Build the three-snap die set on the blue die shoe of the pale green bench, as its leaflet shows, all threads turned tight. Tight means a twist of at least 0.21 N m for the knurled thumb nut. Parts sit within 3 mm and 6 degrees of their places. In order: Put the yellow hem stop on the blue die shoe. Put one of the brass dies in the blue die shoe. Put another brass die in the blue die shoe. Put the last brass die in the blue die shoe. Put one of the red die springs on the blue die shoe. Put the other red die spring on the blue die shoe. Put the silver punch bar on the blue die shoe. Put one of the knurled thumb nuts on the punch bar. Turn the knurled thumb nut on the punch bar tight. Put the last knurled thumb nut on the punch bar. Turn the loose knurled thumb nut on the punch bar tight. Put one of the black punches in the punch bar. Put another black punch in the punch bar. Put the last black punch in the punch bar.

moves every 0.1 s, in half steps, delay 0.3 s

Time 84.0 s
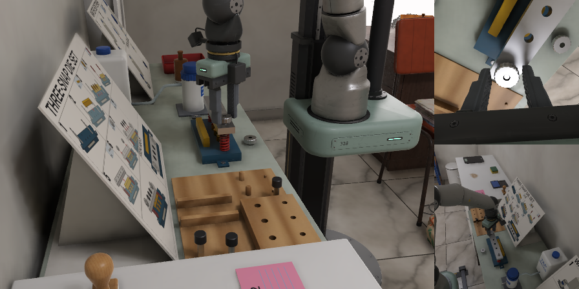C526 R502591467500600499561501579037e558483518

R500500500500392500500
R500500500498392500500e490500510
R500500500498390502500
R498500500498390502500
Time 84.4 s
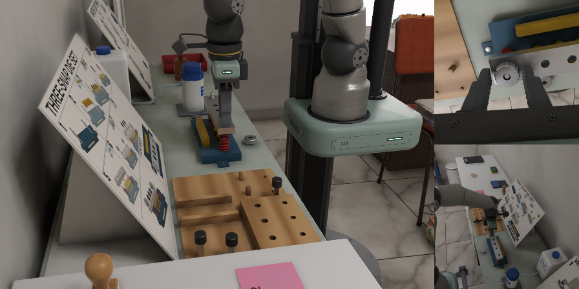C526 R502591467501600499482501598037e557483519

R502502498500390502500
R500502500500390502500
R500500500500390502500
R500500502500392502500
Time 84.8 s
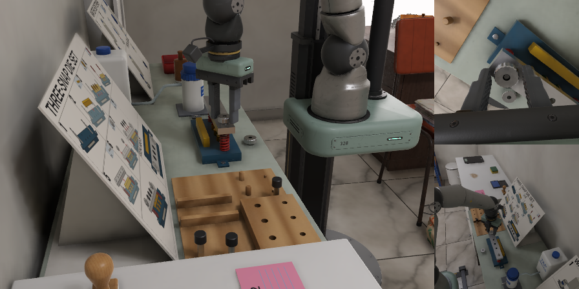C526 R502591466500600498415501553037e556483521

R500500500500392500500e490502512
R500500500500390500500
R498500500498390502500
R500498500498390502500
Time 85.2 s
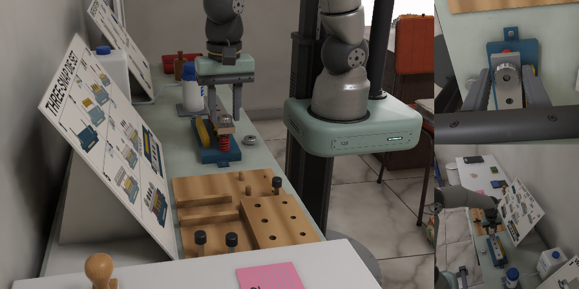C526 R502591467500600499404500473037e555483522

R500500500498390502500
R500500500500398502500e487502513
R500500500500436500500
hold
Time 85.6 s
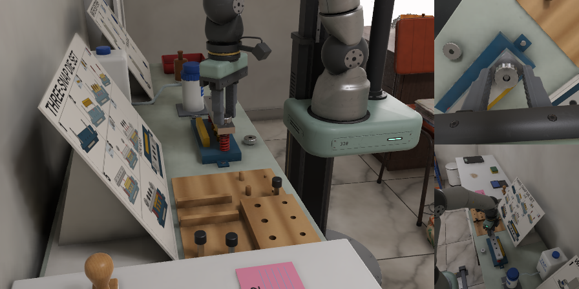C526 R502591467500600499456499410037e553483524

hold
R500500500500500500463
R500500500
hold
